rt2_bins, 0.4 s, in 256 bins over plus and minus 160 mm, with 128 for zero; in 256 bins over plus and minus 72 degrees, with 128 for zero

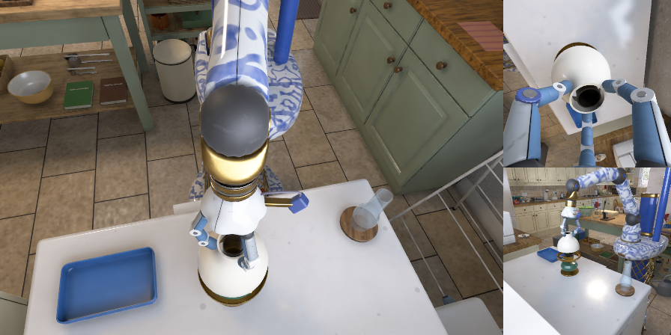R 605 -88 252, 18 -2 -98, 76 -63 15, 50, tips 0 -33 146, 29 17 146, -28 16 146. Base. Camera 767 -110 729, -54 13 -83, 15 99 6

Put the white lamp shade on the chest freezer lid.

0 119 143 201 128 128 131 192 128 128 128 128 128 128 128 128 128 128 128 128
